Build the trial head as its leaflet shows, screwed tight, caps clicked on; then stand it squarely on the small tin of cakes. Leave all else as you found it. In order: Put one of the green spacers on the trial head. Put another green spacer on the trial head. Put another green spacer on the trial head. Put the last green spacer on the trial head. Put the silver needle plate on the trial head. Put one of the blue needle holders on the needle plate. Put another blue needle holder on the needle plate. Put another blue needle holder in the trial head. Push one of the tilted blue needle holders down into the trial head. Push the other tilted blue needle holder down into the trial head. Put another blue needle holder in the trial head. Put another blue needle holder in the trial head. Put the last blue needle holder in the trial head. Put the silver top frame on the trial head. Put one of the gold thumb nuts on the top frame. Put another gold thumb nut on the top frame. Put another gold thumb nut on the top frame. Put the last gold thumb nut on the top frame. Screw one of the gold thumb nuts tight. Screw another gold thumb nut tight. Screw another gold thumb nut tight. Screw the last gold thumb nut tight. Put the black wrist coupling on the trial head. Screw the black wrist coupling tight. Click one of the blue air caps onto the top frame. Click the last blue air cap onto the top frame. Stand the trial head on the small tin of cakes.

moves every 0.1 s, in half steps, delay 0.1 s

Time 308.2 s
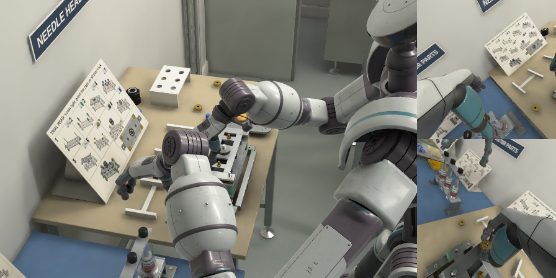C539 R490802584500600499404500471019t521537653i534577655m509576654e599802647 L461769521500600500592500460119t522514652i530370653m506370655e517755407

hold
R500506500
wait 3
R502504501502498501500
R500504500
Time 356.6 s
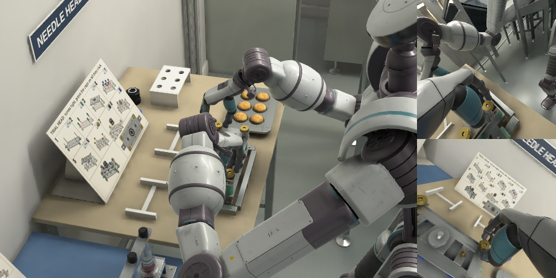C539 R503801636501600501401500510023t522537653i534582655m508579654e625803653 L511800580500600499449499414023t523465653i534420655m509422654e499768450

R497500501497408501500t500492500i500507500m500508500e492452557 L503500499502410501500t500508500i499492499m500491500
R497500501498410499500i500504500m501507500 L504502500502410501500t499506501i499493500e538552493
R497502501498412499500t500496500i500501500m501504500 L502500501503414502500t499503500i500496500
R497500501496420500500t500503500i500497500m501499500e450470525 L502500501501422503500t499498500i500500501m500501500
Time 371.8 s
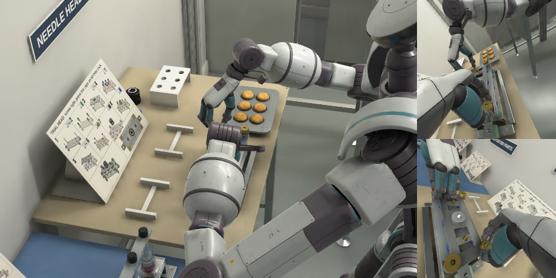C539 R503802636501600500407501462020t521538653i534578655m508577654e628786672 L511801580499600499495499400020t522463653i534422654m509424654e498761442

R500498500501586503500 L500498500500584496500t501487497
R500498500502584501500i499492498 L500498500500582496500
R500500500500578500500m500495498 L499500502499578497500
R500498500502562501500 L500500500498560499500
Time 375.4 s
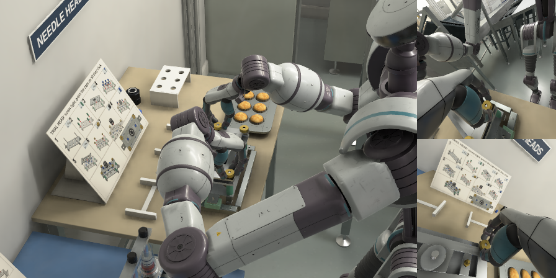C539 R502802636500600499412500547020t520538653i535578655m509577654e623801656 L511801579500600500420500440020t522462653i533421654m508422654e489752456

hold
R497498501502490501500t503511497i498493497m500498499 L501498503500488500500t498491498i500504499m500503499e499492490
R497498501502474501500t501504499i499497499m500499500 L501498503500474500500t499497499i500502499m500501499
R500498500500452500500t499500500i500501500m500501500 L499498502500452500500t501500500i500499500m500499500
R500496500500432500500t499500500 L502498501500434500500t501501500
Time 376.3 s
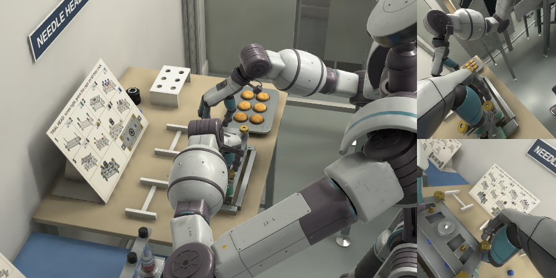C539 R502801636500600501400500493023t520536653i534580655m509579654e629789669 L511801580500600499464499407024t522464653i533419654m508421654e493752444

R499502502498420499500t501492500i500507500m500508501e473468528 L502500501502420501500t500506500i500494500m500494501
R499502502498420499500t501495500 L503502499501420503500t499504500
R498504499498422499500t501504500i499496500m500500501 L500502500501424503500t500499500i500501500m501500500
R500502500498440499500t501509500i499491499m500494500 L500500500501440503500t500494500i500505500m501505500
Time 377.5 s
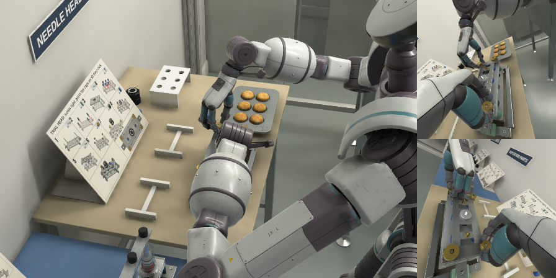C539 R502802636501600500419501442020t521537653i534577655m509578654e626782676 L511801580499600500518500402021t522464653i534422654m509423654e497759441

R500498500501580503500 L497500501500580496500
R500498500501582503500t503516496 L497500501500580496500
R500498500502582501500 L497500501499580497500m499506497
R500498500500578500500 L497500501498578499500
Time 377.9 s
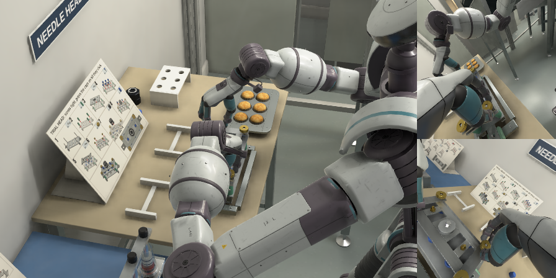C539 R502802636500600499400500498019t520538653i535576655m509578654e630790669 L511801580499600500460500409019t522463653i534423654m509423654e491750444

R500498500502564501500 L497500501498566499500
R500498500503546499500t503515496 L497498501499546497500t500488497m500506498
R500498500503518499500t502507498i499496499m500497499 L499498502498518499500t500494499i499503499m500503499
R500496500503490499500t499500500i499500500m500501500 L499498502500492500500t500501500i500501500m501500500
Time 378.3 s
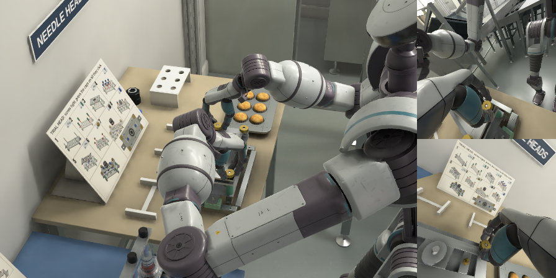C539 R502802636500600499410500544019t521538653i535576655m509578654e624799659 L511801580500600500422500437019t522463653i534422654m508423654e488750454

R500496500503464499500t499500500i500501500 L500496500500464500500i500499500m500499500
R500496500500440500500t499500500m500501500 L500496500500440500500t500501500e513494451
R500496500500426500500t500500499i500501500m500501500e533452552 L500498500500426500500i500499500m499499500e520506446
R501498503500420500500t500499500i500501500m500502500 L501498498500422500500t500501500i500499500m500499500e531536451
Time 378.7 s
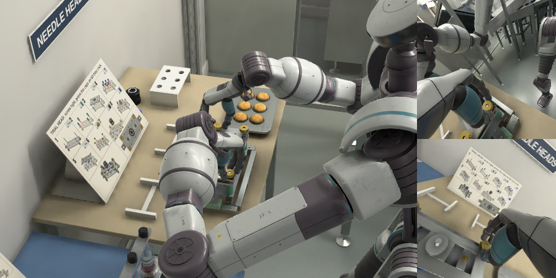C539 R502802636500600501402500521023t521536654i535578655m509579654e627794664 L511801580500600500439500421023t522465653i534421655m509422654e489749449

R499500502497420501500t500496500i500506500m500506500 L501500498502420501500t500505500i500495500m500494500
R499500502497420501500t500492500i500509500m500509500e496456540 L501502498502418501500t500508500i500493500m500492500
R499498502497418501500t501494500i499507500m500506500 L501500498502418501500t499505500m500493500
R500502500498420499500 L503500499501420503500
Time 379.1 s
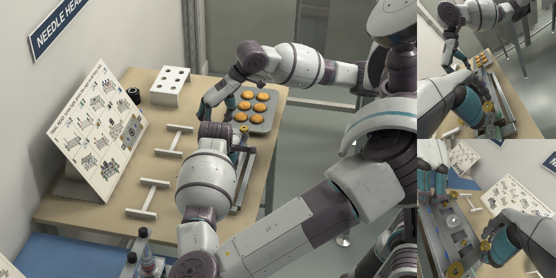C539 R502801636500600501407500463033t521531654i535584655m509585654e629783675 L511801580501600499495499400033t522469654i534416655m509417654e495756441

R499502502498422499500e453480510 L502500501501422503500
R499502502498432499500t500506500i500494499m500497500 L502502501501432503500t500494500i500504500m501504500
R498502499498450499500t500510500i500491500m500493500 L500502500501452503500t500490500i500508500m500507500
R500504500t500513500i500488500m500490500 L503504499501478503500t500488500i500510500m500510500
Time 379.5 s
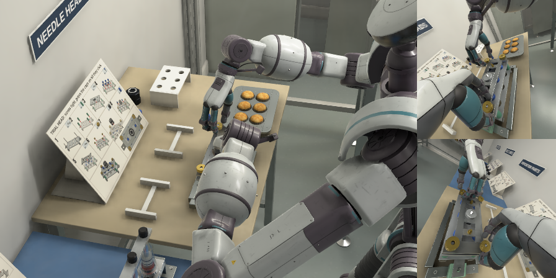C539 R503802636499600501437500422038t521528654i534587655m509588654e621778678 L511801580501600500544499410038t521471654i534413655m509413654e500766445

R500500500498504499500t500510500i500495500m500489500 L501502498499504502500t500490500i500508500m500511500
R501500498498530499500t500499499m500495500 L500500500499530502500t500501499i500506500m500505500
R500500500498556499500t500505498i499495499m499499499 L499502502499556502500t500495498i499503499m500501499
R500500500500572500500t502511497i499493499m499498498e548522488 L500502500500572500500t501489497i499504498m500502498
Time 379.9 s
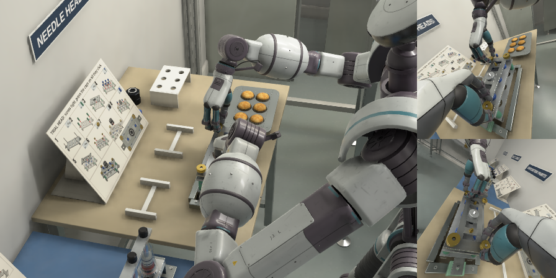C539 R503802636500600500441500419022t521536654i534578655m510578655e620778678 L511801580500600500549500413021t521465654i534422656m509423656e500767445

R500500500500578500500t502517496i498491498m499495498e540554459 L498500499501578498500t501483496i499506498m500504498
R500500500499582502500t503518496i498491497m500494498e530562450 L498500499499580497500t501482496i499507498m500505498
R500500500501582503500 L497500501499580497500
R500500500502582501500e506548454 L497500501499580497500m500506497
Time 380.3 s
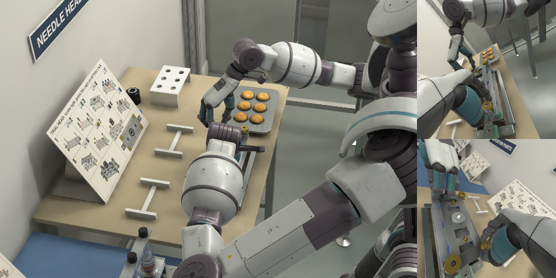C539 R502802636501600499407500463020t520537653i534577655m509578654e628787671 L511801579499600499494499400020t521463654i534423655m509422655e495755441

R500500500502580501500t503516496i498491497 L498500503501580498500e480486542
R500500500502578501500e479540455 L498500503499580497500
R500500500502572501500e469530463 L499500502499572497500
R500500500500554500500 L499500502498554499500
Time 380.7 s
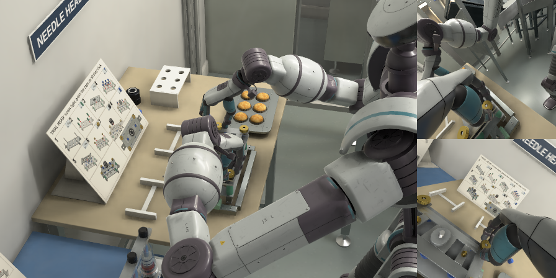C539 R502802636500600499402500521019t521538654i534577655m509578654e627796661 L511801579499600500439500421019t522462654i535422655m509422654e490751449

R500500500501530498500t502510497i499493498m500497498 L499500502498530499500t500490497i499506498m500504498
R500498500503502499500t500503500i500499500m500499500 L501498503498502499500t500498500i500501500m500501500
R499496502503474499500t500499500i500501500m500501500 L502498501498474499500t500501500i500499500m500499500
R499496502502448501500 L500498500500448500500
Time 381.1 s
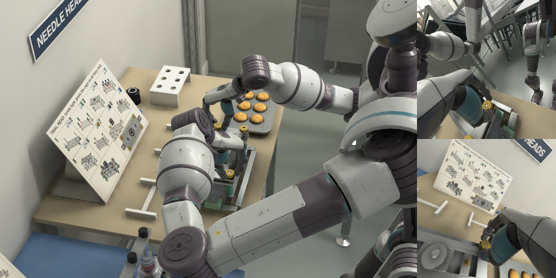C539 R502802636500600499410500544020t521537654i535578655m509578654e624800657 L511801580500600500422500437021t522463654i535422655m509422654e488751455

R499496502500430500500i500501500m500501500 L500498500500432500500t500500499m500499500
R502498501500422500500t500500499m500502500 L503498499502424501500t500501500i500499500m500499500
R500498500499420502500t500497500i500504500m500504500 L503498499502420501500t500504500i500496500m500496500
R499500502497420501500t500493499i499507499m500507500 L503500499502420501500t500507500i499492500m500493500
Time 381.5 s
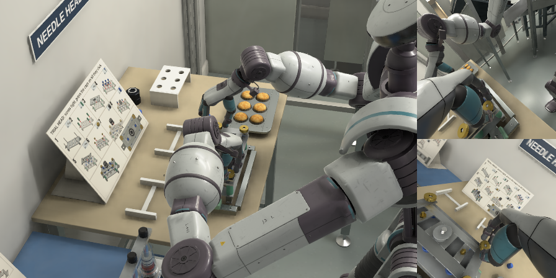C539 R502801636500600501400500498024t521535654i535579656m509580655e629790668 L511801580500600499459499409024t521465654i535420655m509421654e491751445

R499502502498420499500t500492500i499508499m500508500e486460533 L501500498502420501500t501508499i499493499m500492500
R499502502498420499500t500495500m500505500 L500500500502420501500t500504499m500495500
R499502502498420499500t500499500i500502500m500501500 L502502501501422503500t500501500m500499500
R499502502498424499500t501505500i500498500m500498500e450484508 L503504499501426503500t500496500i500502500m500502500
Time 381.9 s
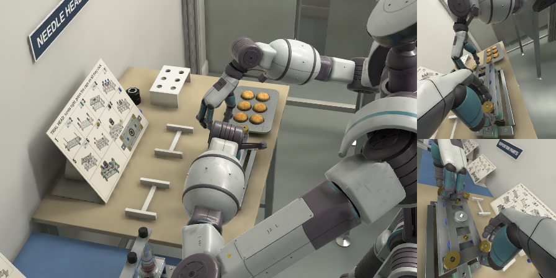C539 R503802636500600501418501442039t521528653i534587655m509588655e626781676 L511801580501600499518499402039t522472653i534413654m509413654e496758441

R499502502498442499500t501508500i500494500m500494500 L500502500501442503500t500493500i500506500m500506500
R498502499498466499500t500511500i500491500m500491500 L500502500501464503500t500490500i500509500m500508500
R499502497498494499500t500511500i500489500m500490500 L501502498499494502500t500489500i500510500m500510500
R501500498498520499500t500500499i500496500m500496500 L501500498499520502500t500501500
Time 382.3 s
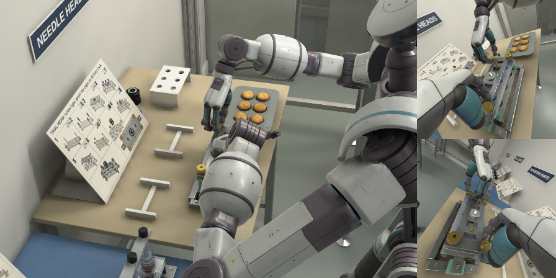C539 R502802637499600500450500414026t522535653i534582655m509582655e618778677 L511801580501600501557500418028t521466653i534418654m509418654e500767446

R500500500498546499500t500503498i499501499m500501499 L500500500499548502500t500499499i499498500m500499500
R500500500500566500500t502509497i499499498m500499498 L500502500499568502500t500493497i499499499m499500498e479446470
R501500498500578500500t502514496i499496498m500496497e547534478 L500500500500576500500t501487496i499502498m499502497
R501498498499580502500t502512497 L497500501501580498500
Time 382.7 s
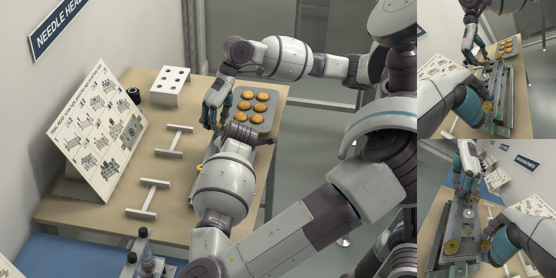C539 R502802637501600500426501433022t521537653i533579654m509579654e624780677 L511801580499600499529500404023t522464653i533421654m509421654e497761442

R501498498499580502500t502512497i499494499m500495499e527544462 L496498500500580496500t500488497i499505499m500505499
R498498499501582503500 L494498501500580496500
R498498499501582503500 L496498502499580497500
R501498498502580501500t503512497 L498498503501580498500
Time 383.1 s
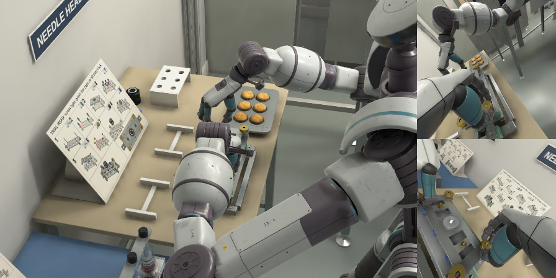C539 R503802636501600499402501478020t520538652i533579654m509579654e630789669 L511802579499600499478499402020t523462652i533421654m509422654e492750443

R499498497502578501500m499495498 L498500503499578497500t499489497i500506498
R498500499502562501500 L498498503499562497500
R498498499501540498500 L499498502498540499500
R500498500501522498500 L501498503498522499500
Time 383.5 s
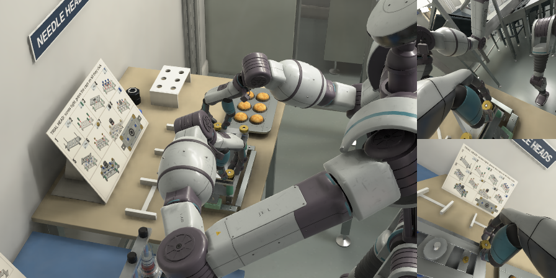C539 R502802636499600499408500539020t521538653i533579654m508578654e625799658 L511801579500600501426500433020t523462652i534422654m509422654e488748453

hold
R500498500
Rt502508498i500496499m500497499
Rt502506499i500497499m500498499 Lt498491498i499504499
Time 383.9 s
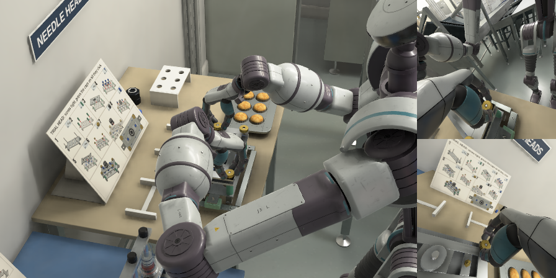C539 R502802636500600500412500548020t521538653i533579654m508578654e623800656 L511801579500600500420500440020t522462652i534422654m509422654e487748456

R500498500500490500500t501503500i500499500m500499500 L499498502500490500500t499496499i500502499m500502499
R498498499500478500500t500501500i499500500m500501500 L499498502500478500500t500500499i500499500m500499500
R499498502502458501500t500500499i500501500 L500496500500458500500t500501500
R499498502502436501500t500500499i500501500 L503496499500436500500i500499500m500499500
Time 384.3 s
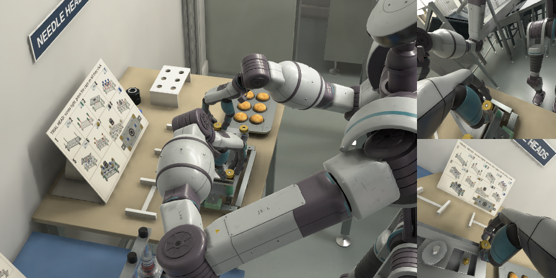C539 R502802636500600500407500537022t521537653i533579655m508579654e624799658 L511801580500600500427500431022t522464652i534421654m509422654e488748454

R501498503500424500500t499500499i500502500m500501500 L503498499500424500500i500499500m500499500e524518444
R499498502498420499500t499499500i500503500m500503500e519448552 L503500499502422501500t500502500i500498500m500498500e533540452
R499500502498420499500t499494500i500506500m500507500 L501502498502420501500t500506500i500494500m500493500
R499500502497420501500t500493500 L501500498502420501500t500507500m500493500
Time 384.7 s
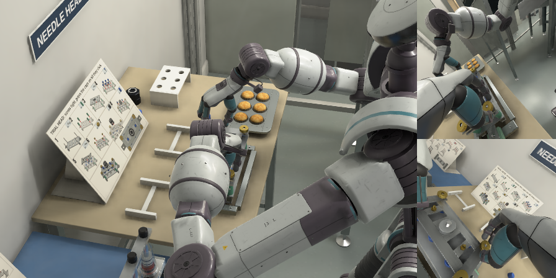C539 R502802636500600501402501481026t521535653i533582654m508581654e629789669 L511801580501600499475499403026t522466653i534419654m509420654e492752444

R499500502497420501500t500495500i500504500m501505500e479464529 L503500499502420501500t500505500
R501502503498420499500 L502502501501420503500
R500504500498422499500t500500501i500499500 L500502500501422503500t500499501i499498501
R499502502498436499500t500504501i500496500m500497501 L500502500501436503500t500495501i499502501m500503501
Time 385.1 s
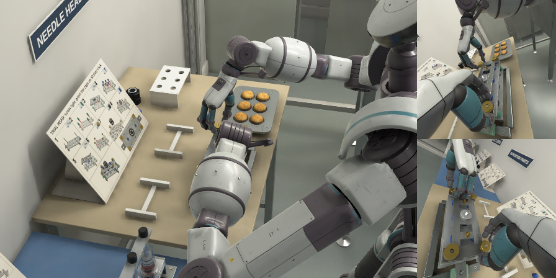C539 R503802636499600501429500429038t521529653i534587655m509587654e625780676 L511801580501600500534499406038t522471653i534414654m509413654e498761442

R500504500498456499500t501508500i500492500m500493500 L500502500501456503500t500492500i500506500m500507500
R500502500499482497500t500511500i500490500m500490500 L502502501500482504500t500490500i500510500m500510500
R500502500499508497500t500511500i500489500m500489500 L503502499498510503500t499489500i500511500m500511500
R500500500498536499500t500501500i500500499m500501500e528512494 L501500498499538502500t500501500i500505500m500505500
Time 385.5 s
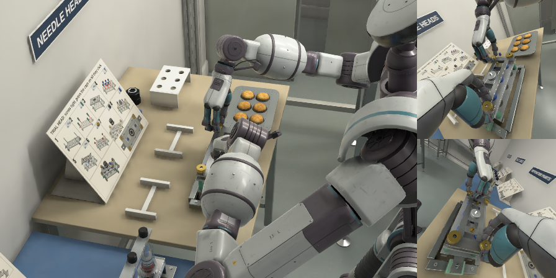C539 R502802637500600500449500414022t521536654i534579655m509579654e618778677 L511801580500600500556500417023t521465654i534421655m509422654e501769446

R501500498498560499500t501506497i499499498m500501498 L498502499500560500500t500497499i500501500m500501500
R501502498500574500500t502511496i499497498m499498497e550530482 L498502499498574499500t500492497i499503498m500503498
R500500500501580503500t503512496m499496498e541542469 L498500499499578497500t500485496i499506498m500505497
R500498500499582502500t503512497i499494499m500495499 L498500499501580498500t501483495i499507497m500506497
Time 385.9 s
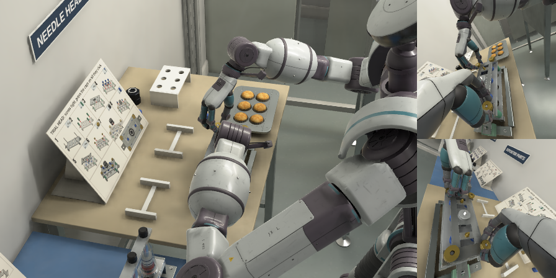C539 R503802636501600500416501445021t521538653i534579654m509579653e625782675 L511801580499600499514499401021t522464654i534422655m509423655e497760442

R498498499499582502500i499493498m500495499 L497500501501582498500t501484496i499507498
R498498499502580501500t502512497e502548453 L497500501499582497500
R499498497502580501500 L497500501499580497500
R499498497502580501500 L499500502499578497500i498508498m500507498
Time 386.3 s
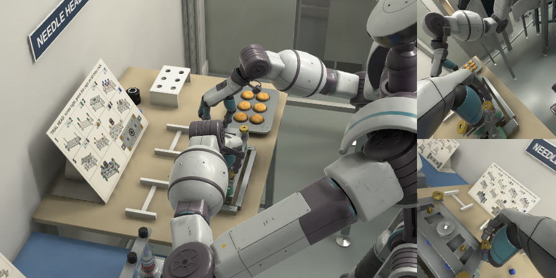C539 R502802636500600499400501502020t521538653i534578654m509578653e629791667 L511802579499600500455499411019t522463653i534422655m509423654e492751444

R498498499502570501500 L499498502499568497500
R498498499502550501500 L499498502499550497500
Rt501507498i499497499m500498499 L499498502498524499500t500492498i499505499m500504498
R500496500503496499500t500501500i500499500m500499500 L500498500498496499500t500499500i500501500m500500499
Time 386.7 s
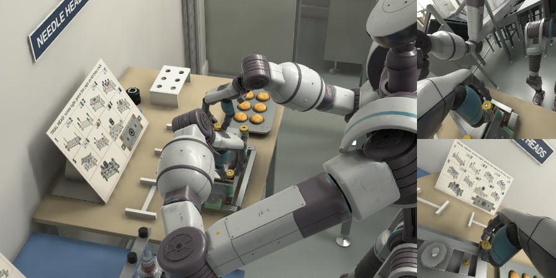C539 R502802636499600499411500545020t520537653i534578654m509577653e624801656 L511801580500600501422501438020t523463653i534422655m509423655e488750454

R500496500503470499500t501500500i500501500m500501500 L500498500498470499500t500501500i500500499m500499500
R500496500501444498500t500499500i500501500m500501500 L500496500500444500500
R500496500500428500500i500501500m500502500 L501496498500428500500t500501500i500499500m500499500
R499498502500422500500t500499500i500502500 L503498499500422500500i500499500e533534450
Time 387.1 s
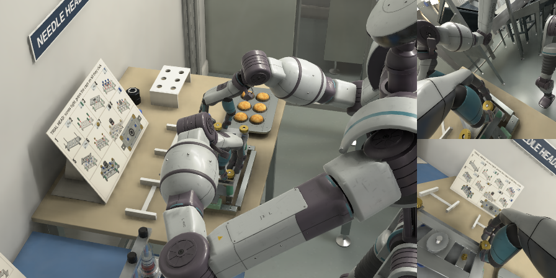C539 R502802636500600501402500517023t521535653i534579654m509579654e626797661 L511801580500600499443500418023t522464654i534421654m509422655e489750450

R499500502500420500500t500496500i500505500m500504500 L503500499502422501500t500504499i500495500m500495499
R499500502497418501500t500493500i500507500m500507500e499454542 L501502498502420501500t500507500i500492500m500491500
R501500503497418501500t500494500 L500500500501420503500t499507499i500494500m500493500e529544485
R501502503498420499500t500497500m500504501 L502502501501420503500t499503500
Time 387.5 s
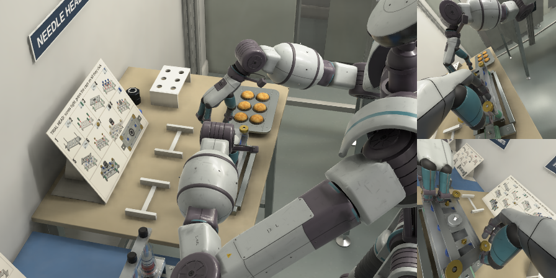C539 R502801636500600501409500459034t521530653i534585654m509585654e629785673 L511801580501600499499499400035t522470653i534414655m509415654e495756441

R499502502498422499500e454478516 L503502499501422503500m500499500
R500502500498428499500t501504500i500498500m500499500 L501502498501430503500t500496500i499503500m500502500
R498502499498446499500t501508500i500495500m500495500 L500502500501448503500t500492500i499506500m500506500
R498502499498470499500t500511500i500492500m500491500 L502502501501470503500t500490500i500509500m500509500
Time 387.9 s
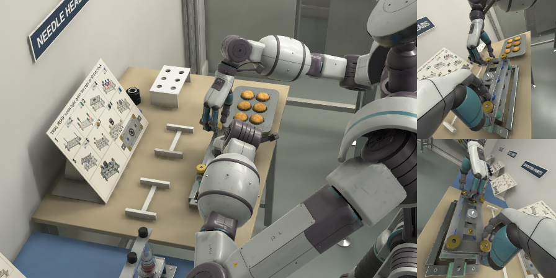C539 R503802637499600501444500417035t521531653i534585654m509586654e621780677 L511801580501600500551500414035t522470653i534415655m509414654e501768444

R500502500499500497500t500511500i500490500m500489500 L503502499499498502500t500489500i500510500m500511500
R500500500499526497500t500499500i500499500m501500500 L501502498499526502500t500500499i500499500m500499500
R501500498498552499500t501502498i499502499m500502499 L498502499499552502500t501497498i499498499m500498499
R501502498500570500500t502508497i499500499m500499498 L500504500500570500500t501492497i499501498m500500498
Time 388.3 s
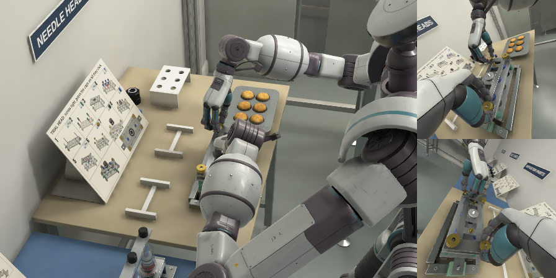C539 R502802637500600500439500421024t521535654i534579655m509580655e619779677 L511801580500600500546500411024t522465653i534421655m509421655e501769445

R500500500499578502500t502513497i499496499m499496498e547524485 L498500499500578500500t501488497i499505498m500504498
R498498499499580502500t501511497 L496498500501580498500i500504499
R499498497501580503500t502512497i499495499m500495499 L494500501499580497500i500504499m500505498
R498498499501580503500i499495499e510546459 L494498501499582497500
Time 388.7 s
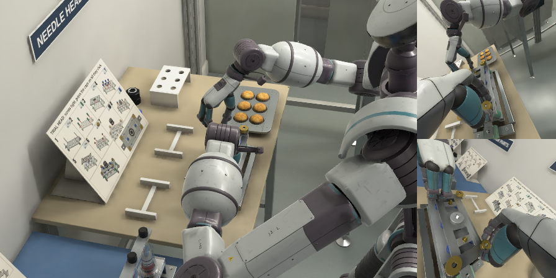C539 R503802636501600499405501467020t520538652i534579654m508579653e629784674 L511802579499600500490499400021t523462652i533421653m509420653e496759441

R498498499501580503500 L496498502499582497500t499490497i499505499
R498500499502580501500 L496500502499580497500
R498498499502576501500t504512497 L498500503499574497500
R498498499500558500500 L498500503499556497500
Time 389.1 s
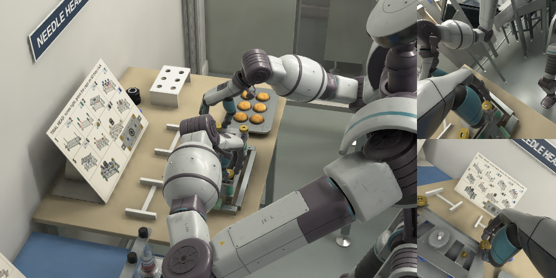C539 R502802636500600499402500518020t520538652i534579654m509578654e628794664 L511802579499600500442499419020t524462652i533422654m509421653e491753448

R498498499501538498500 L498498503499538497500
R498498499503520499500 L499498502500520500500
L501500503
R500498500
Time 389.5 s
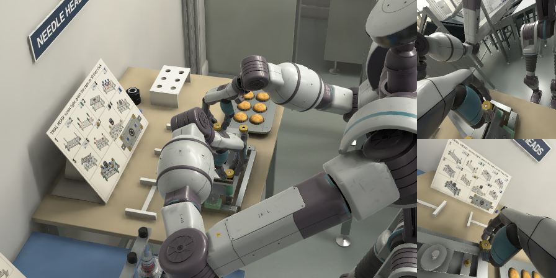C539 R502802636500600499412500547020t519538652i534579654m509578654e623800657 L511801579500600500420500440020t524462652i533422654m509421653e489753455

hold
Rt506512497i499495498 Lt497489497m500504499
L499498502500498500500t498492498i500503499m500503499
L499498502500490500500t499497500i500501500m500501500e500492493
L501498503500476500500t500501500i500499500m500500499e503492481
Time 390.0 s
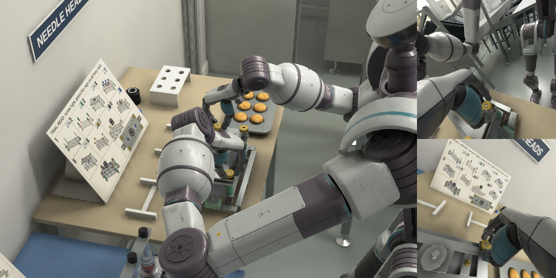C539 R502802636500600500412500548020t519538652i534579654m509578654e623800657 L511801579500600500420500440020t524462652i533422654m509421653e489753455

Rt507512497 L499496502500454500500m500499500
L500498500500434500500i500499500
L501498498502424501500t500500499i500499500m500498500
L503498499503420499500t500502500i500497500m500496500
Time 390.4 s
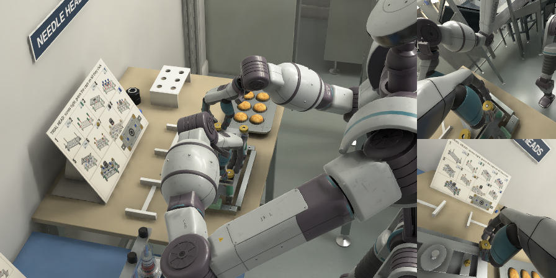C539 R502802636500600500412500548020t520538652i534579654m509578654e623800657 L511801580500600499444499417024t524464653i533420654m509421653e490752449

L503498499503420499500t501504500i499495500m500496500
L501500498502420501500i500496500m500497500
L501502498501420503500t500503500m500497500
L500502500501422503500t498502501i500498501m500497501
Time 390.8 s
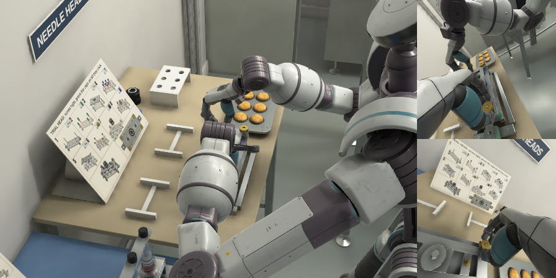C539 R502802636500600500412500548020t520538652i534579654m509578654e623800657 L511801580501600499501499400032t524468652i533416654m509416653e495756441

L502502501501424503500t497501501i500499501m500499502
Rt508512497i499494499 L502502501501440503500t498496500i500503500m500503501
L500502500501460503500t499492500i500507500m500508500
L498502499498488503500t500490500i500510500m500510500
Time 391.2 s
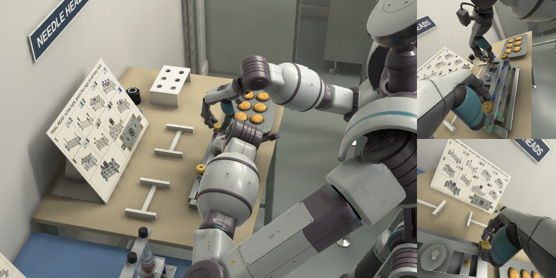C539 R502802636500600500412500548020t520538652i534579654m509578654e623800657 L511801580501600501552500414034t522469653i533415655m509415655e500767445

L500504500498514503500t500493500i500510500m500507500
L498502499499542502500t500499499i500499499m500499499
L498504499498564499500t501493497i500498499m500500498e481446466
L498502499500576500500t501488496i499501498m499503497
